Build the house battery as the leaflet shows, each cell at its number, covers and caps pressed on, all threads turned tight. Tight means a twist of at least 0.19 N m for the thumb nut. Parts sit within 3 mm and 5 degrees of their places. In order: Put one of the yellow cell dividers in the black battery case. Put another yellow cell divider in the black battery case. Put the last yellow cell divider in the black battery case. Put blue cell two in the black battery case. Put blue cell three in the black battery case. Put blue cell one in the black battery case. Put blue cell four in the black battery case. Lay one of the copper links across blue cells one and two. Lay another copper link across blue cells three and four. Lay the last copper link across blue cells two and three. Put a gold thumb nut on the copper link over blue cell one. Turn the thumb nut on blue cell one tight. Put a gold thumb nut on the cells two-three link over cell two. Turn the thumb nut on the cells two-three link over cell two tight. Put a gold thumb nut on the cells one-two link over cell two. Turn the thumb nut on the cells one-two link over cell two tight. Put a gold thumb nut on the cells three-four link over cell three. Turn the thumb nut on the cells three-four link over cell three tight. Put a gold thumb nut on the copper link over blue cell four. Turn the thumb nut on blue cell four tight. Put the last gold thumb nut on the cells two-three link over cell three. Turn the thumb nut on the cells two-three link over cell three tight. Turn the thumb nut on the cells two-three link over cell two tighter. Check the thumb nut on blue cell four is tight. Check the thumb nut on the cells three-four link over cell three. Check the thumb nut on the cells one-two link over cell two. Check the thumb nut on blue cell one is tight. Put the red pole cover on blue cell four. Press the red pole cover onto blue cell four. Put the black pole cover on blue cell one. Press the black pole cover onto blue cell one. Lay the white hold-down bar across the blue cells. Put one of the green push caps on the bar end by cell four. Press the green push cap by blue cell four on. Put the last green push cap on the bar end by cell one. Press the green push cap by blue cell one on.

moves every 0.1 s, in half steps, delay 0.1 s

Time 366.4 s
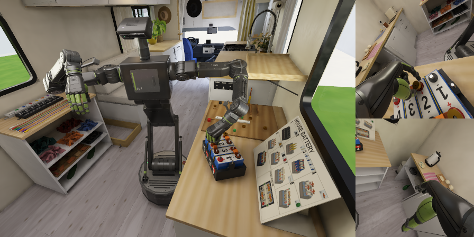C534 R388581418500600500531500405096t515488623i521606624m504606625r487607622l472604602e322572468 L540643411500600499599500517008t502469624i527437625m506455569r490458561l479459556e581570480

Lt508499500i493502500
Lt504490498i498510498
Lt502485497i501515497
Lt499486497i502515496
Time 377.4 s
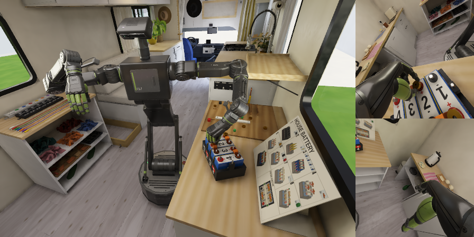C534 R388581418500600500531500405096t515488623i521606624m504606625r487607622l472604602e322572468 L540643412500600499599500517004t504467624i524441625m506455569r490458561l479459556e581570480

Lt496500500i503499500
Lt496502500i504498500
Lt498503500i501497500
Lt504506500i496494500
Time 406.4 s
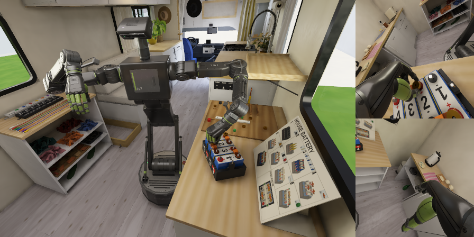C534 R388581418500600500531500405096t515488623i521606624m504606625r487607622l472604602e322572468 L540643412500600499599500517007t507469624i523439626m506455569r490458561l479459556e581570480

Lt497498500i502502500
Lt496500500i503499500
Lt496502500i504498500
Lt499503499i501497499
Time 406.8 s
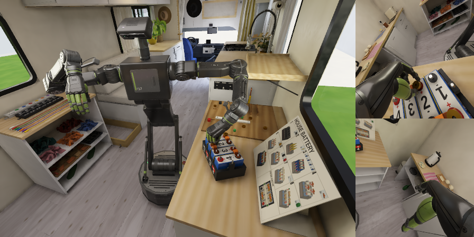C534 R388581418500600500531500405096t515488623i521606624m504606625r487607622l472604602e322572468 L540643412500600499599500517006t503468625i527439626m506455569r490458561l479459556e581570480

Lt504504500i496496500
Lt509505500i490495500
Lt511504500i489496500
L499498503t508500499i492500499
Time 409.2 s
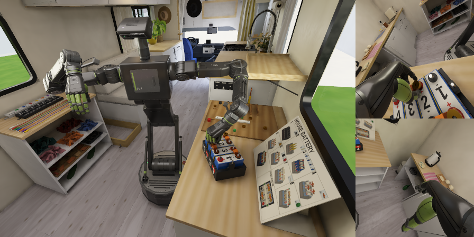C534 R388581418500600500531500405096t515488623i521606624m504606625r487607622l472604602e322572468 L540644411500600499599500517015t513474624i516433626m506455569r490458561l479459556e581570480

Lt502488498i500512498
Lt501484497i501516496
Lt498486497i502516496
hold
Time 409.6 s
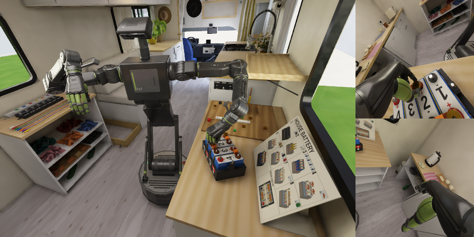C534 R388581418500600500531500405096t515488623i521606624m504606625r487607622l472604602e322572468 L540644412500600499599500517009t514470624i515436626m506455569r490458561l479459556e581570480

hold
hold
hold
hold
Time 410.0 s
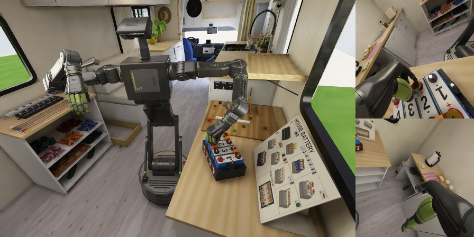C534 R388581418500600500531500405096t515488623i521606624m504606625r487607622l472604602e322572468 L540644412500600499599500517009t513470624i516436626m506455569r490458561l479459556e581570480

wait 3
Lt502488497i501513496
Lt501495499i501506498
Lt500503500i501498499
Lt499504500i501497500
hold
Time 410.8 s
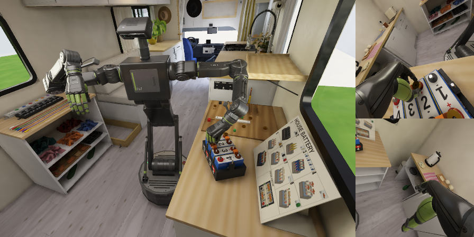C534 R388581417500600500531500405096t515488623i521606624m504606625r487607622l472604602e322572468 L540644411500600499599500517012t513472624i517434625m506455569r490458561l479459556e581570480

Lt500502500i499499500
Lt501501500
hold
Lm500500501r500500501l500500501
Lt501500500m500500502r500500502l500500502
Li499499500m500500502
Lt501494500i499504500m500501504r500502504l501501503
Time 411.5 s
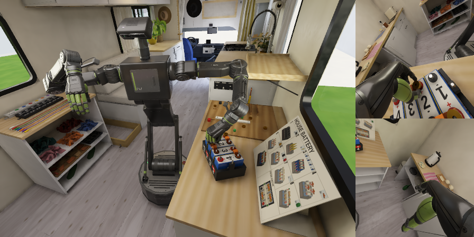C534 R388581418500600500531500405096t515488623i521606624m504606625r487607622l472604602e322572468 L540644411500600499599500517015t514474624i516432625m506456571r490458563l478460557e581570480

hold
Li500505500
Lt500498499i500503499
Lt501493498i501508498m500500499r500500499l500500499
Lt501488496i502513496m500500497r500500497l500500497
Lt501486496i502515496
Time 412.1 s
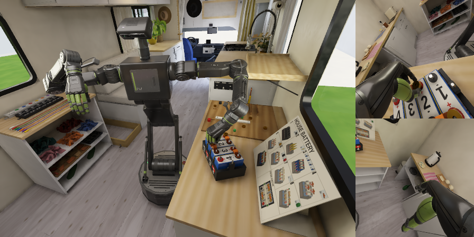C534 R388581417500600500531500405096t515488623i521606624m504606625r487607622l472604602e322572468 L540644411500600499599500517009t515470624i515435625m507456573r491460565l479461558e581570480

Lt501486496m500500497r500500497
Lm500500497r500500497l501500498
Lm500500497l501499498
Lm500500497r500500497l501499498
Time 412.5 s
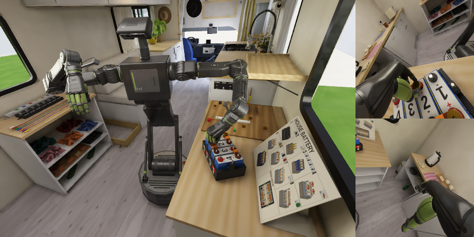C534 R388581417500600500531500405096t515488623i521606624m504606625r487607622l472604602e322572468 L540644411500600499599500517009t515470624i515436626m507456569r491460561l479460555e581570480

Lm500500497r500500497l500500498
hold
Lm500500497r499499498l500500498
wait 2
Lm500499498r500499499l500499499
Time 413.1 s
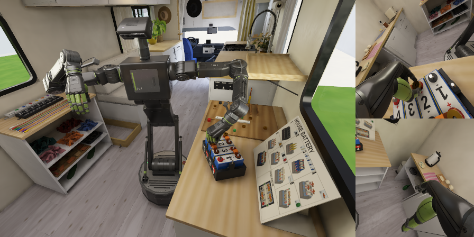C534 R388581417500600500531500405096t515488623i521606624m504606625r487607622l472604602e322572468 L540644411500600499599500517009t515470624i515436626m507456564r490459557l479459552e581570480

hold
hold
Lr500499499l500499499
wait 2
Lt500492498i501507498m500500501r500501502l500501501
Lt500504500i500496500m500500502l500501502
Lt500505500i500495500m500500503r500501503l501501503
Lm500500503r500500503
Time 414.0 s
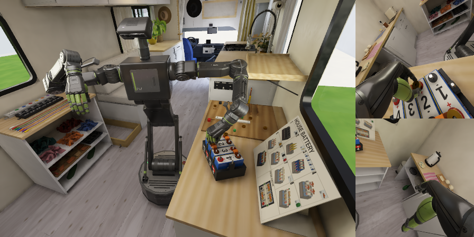C534 R388581418500600500531500405096t515488623i521606624m504606625r487607622l472604602e322572468 L540644411500600499599500517012t515471624i515434626m507455564r490459558l478459552e581570480

Ll501500502
Lm500500502r500500502
Lt500499500i500502500l500500501
Lt501493499i501507499m500500502
Lt501485497i502515497r500500501l500500501
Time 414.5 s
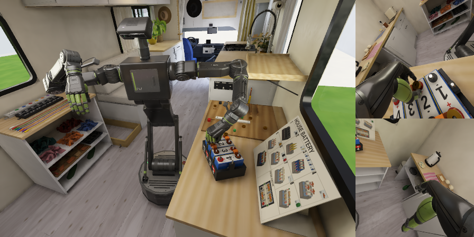C534 R388581417500600500531500405096t515488623i521606624m504606625r487607622l472604602e322572468 L540644411500600499599500517015t515474624i515432626m507455568r490459561l479459555e581570480

Lt501481496i502518496
Lt497484496i502517496
Li503517495m500500501
Lt497484495i504517494r500500501
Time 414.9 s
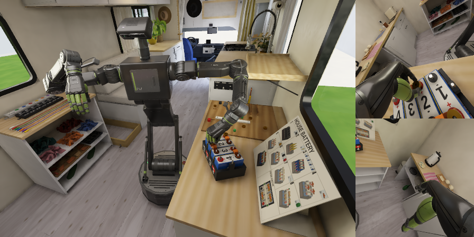C534 R388581418500600500531500405096t515488623i521606624m504606625r487607622l472604602e322572468 L540644412500600499599500517008t514469624i515436626m507455569r490459562l479459556e581570480

Lt498483495i504517494
Lt500482495i504517494
Lt501481496i503517495
Lt502480496i502517495l500501501
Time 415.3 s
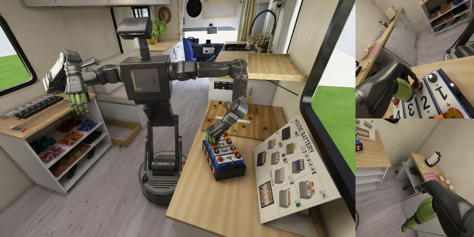C534 R388581418500600500531500405096t515488623i521606624m504606625r487607622l472604602e322572468 L540644412500600499599500517006t508468624i521438625m507455570r491459563l479459556e581570480

Li499517495
Lt505481496i498517494
Lt497499500i502501500
Lt495501500i504498500
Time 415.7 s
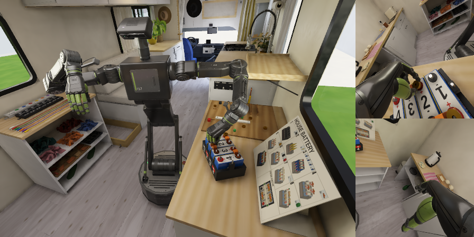C534 R388581418500600500531500405096t515488623i521606624m504606625r487607622l472604602e322572468 L540644412500600499599500517000t503464624i527442625m507455570r491459563l478460557e581570480

Lt496503500i503496500
Lt500504500i500494500
Lt507506500i494493500
Lt513507500i488493500
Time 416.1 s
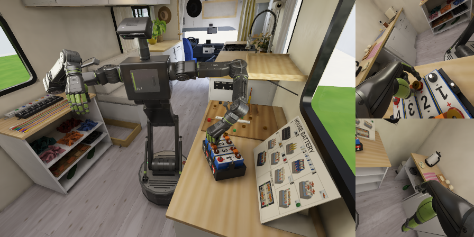C534 R388581417500600500531500405096t515488623i521606624m504606625r487607622l472604602e322572468 L540644411500600499599500517006t500467624i530438625m507455570r491459563l478460557e581570480

Lt513505500i487495500
Lt509499499i492502499
Lt504489498i497511498
Lt502483496i501518496
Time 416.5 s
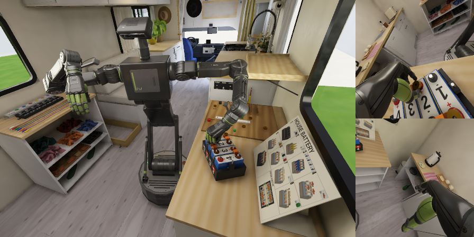C534 R388581418500600500531500405096t515488623i521606624m504606625r487607622l472604602e322572468 L540644411500600499599500517013t515472624i516433625m507455570r491459563l478460557e581570480

Lt498483496i502517496
Li503517495
Lt498484495i504517495
Lt498483495
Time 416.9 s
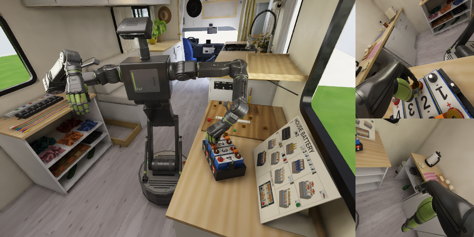C534 R388581418500600500531500405096t515488623i521606624m504606625r487607622l472604602e322572468 L540644412500600499599500517008t513469624i515436625m507455570r491459563l478460557e581570480

Lt499482495i504517494
Lt500481495i503517494
Lt501480496
Lt502480496i500517495
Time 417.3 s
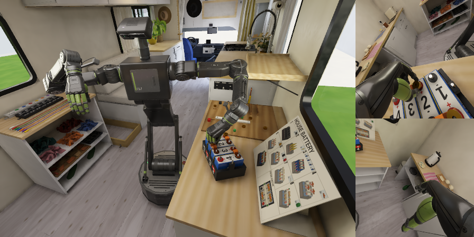C534 R388581417500600500531500405096t515488623i521606624m504606625r487607622l472604602e322572468 L540644412500600499599500517006t507468624i522438625m507455570r491459563l478460557e581570480

Li499517495
Lt496497500i504503500
Lt496499500i505500500
Lt495501500i505498500
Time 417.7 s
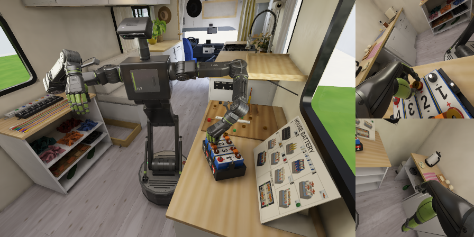C534 R388581418500600500531500405096t515488623i521606624m504606625r487607622l472604602e322572468 L540644412500600499599500517002t503465624i526441626m507455570r491459563l478460557e581570480

Lt498502500i502496500
Lt504505500i496494500
Lt511507500i490493500
Lt514506500i487494500
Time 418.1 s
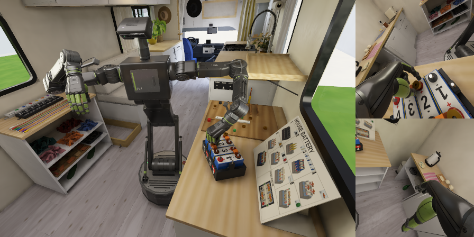C534 R388581417500600500531500405096t515488623i521606624m504606625r487607622l472604602e322572468 L540644411500600499599500517008t502469625i527436626m507455570r491459563l478460557e581570480

Lt511502499i490499500
Lt506493498i495507498
L499498503t503485496i500516496
Lt502482495i502518495
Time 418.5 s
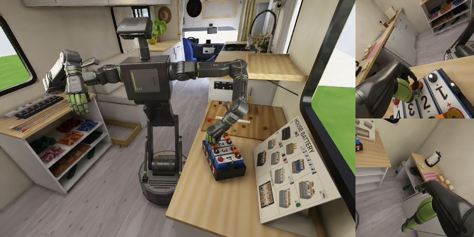C534 R388581418500600500531500405096t515488623i521606624m504606625r487607622l472604602e322572468 L540644411500600499599500517010t515470624i516435625m507455570r491459563l478460557e581570480

Lt498484496
Li503516495
Lt498483495i504517495
Lt498482495
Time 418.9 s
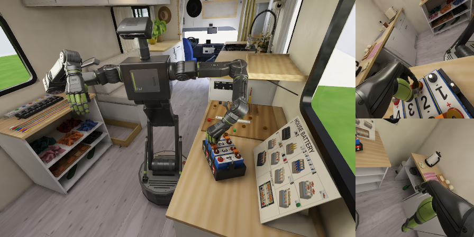C534 R388581418500600500531500405096t515488623i521606624m504606625r487607622l472604602e322572468 L540644412500600499599500517008t512469624i517437625m507455570r491459563l478460557e581570480

Lt499481495i504517494
Lt500481496i503517495
Lt501480496i501518495
hold
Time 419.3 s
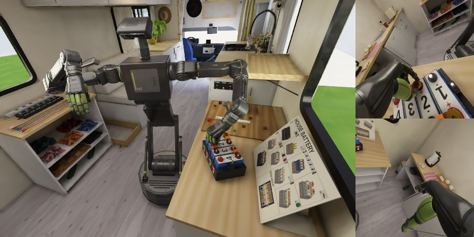C534 R388581417500600500531500405096t515488623i521606624m504606625r487607622l472604602e322572468 L540644411500600499599500517005t506467624i524439626m507455570r491459563l478460557e581570480

Lt505481496i497517494
Lt497498500i504501500
Lt495501500i506498500
Li504497500
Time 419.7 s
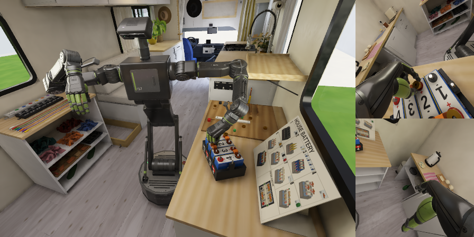C534 R388581418500600500531500405096t515488623i521606624m504606625r487607622l472604602e322572468 L540644412500600499599500517002t501466624i527441626m507455570r491459563l478460557e581570480

Lt501504500i499494500
Lt508506500i492493500
Lt513507500i487493500
Lt513504499i488497499
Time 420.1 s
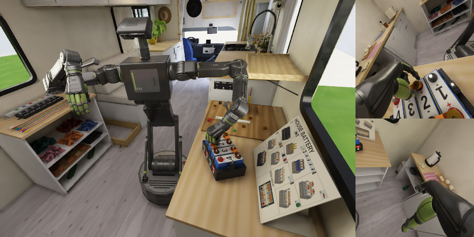C534 R388581417500600500531500405096t515488623i521606624m504606625r487607622l472604602e322572468 L540644411500600499599500517012t507472625i522433626m507455570r491459563l478460557e581570480

Lt508497499i493504499
Lt504488497i499512497
Lt502482496i502517496
Lt498483496i502517496
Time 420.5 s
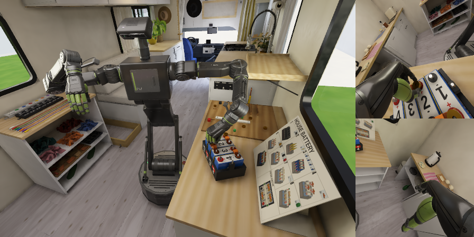C534 R388581417500600500531500405096t515488623i521606624m504606625r487607622l472604602e322572468 L540644412500600499599500517008t514469624i516436625m507455570r491459563l478460557e581570480

Li502517495
Lt498484495i503517495
Lt499483495i505517495
Lt499482495i505517494
Lt499481495i503518494
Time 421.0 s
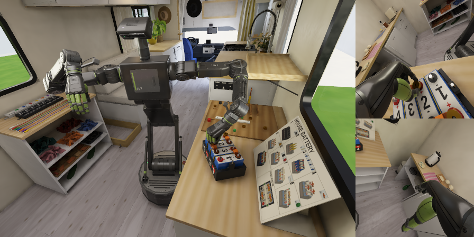C534 R388581417500600500531500405096t515488623i521606624m504606625r487607622l472604602e322572468 L540644411500600499599500517007t510469624i521438626m507455570r491459563l478460557e581570480

Lt501480496i501518494
hold
Lt504480496
Lt497497500i503501500
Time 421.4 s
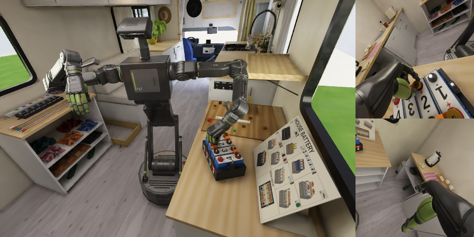C534 R388581418500600500531500405096t515488623i521606624m504606625r487607622l472604602e322572468 L540644412500600499599500517002t503465624i525441625m507455570r491459563l478460557e581570480

Lt496500500i505499500
Lt496501500i505498500
Lt499503500i501496500
Lt505506499i494493500
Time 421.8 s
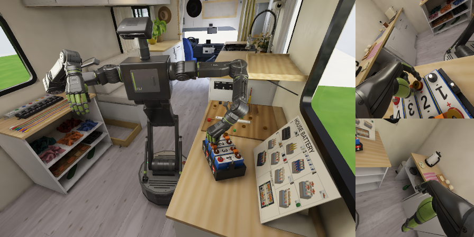C534 R388581417500600500531500405096t515488623i521606624m504606625r487607622l472604602e322572468 L540644411500600499599500517005t500467625i530439625m507455570r491459563l478460557e581570480

Lt511507499i488493500
Lt514506500i487494500
Lt510501500i491500500
Lt506491498i497509498
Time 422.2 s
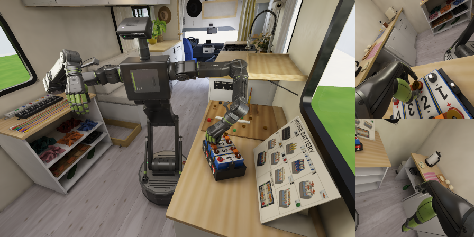C534 R388581417500600500531500405096t515488623i521606624m504606625r487607622l472604602e322572468 L540644411500600499599500517015t512473624i518432626m507455570r491459563l478460557e581570480

Lt503483496i501517496
Lt502482496i502518496
Lt498484496i503517496
Lt498484495i503517495
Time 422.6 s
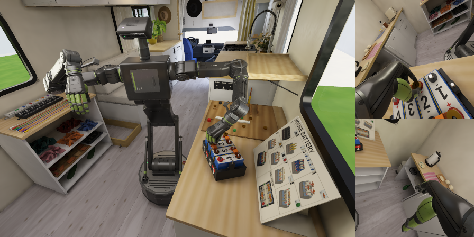C534 R388581418500600500531500405096t515488623i521606624m504606625r487607622l472604602e322572468 L540644411500600499599500517009t515469624i516436626m507455570r491459563l478460557e581570480

Lt498483495i504517494
Lt498482495
Lt499481495i503517494
Lt501480495i502517494
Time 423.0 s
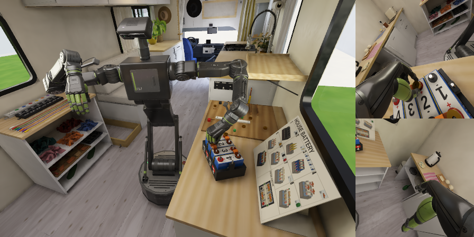C534 R388581417500600500531500405096t515488623i521606624m504606625r487607622l472604602e322572468 L540644412500600499599500517007t509469624i520438626m507455570r491459563l478460557e581570480

Lt502480496i501517494
Lt503480496i499517494
Li497517494
Lt496499500i503500500
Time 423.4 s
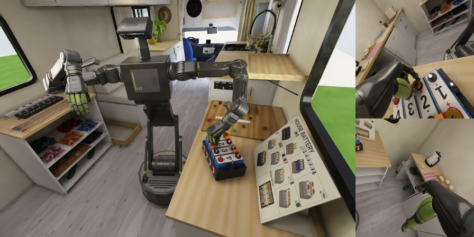C534 R388581418500600500531500405096t515488623i521606624m504606625r487607622l472604602e322572468 L540644412500600499599500517001t502465624i526442625m507455570r491459563l478460557e581570480

Lt495502500i505497500
Lt498503500i504495500
Lt503505500i498493501
Lt510507500i491493501
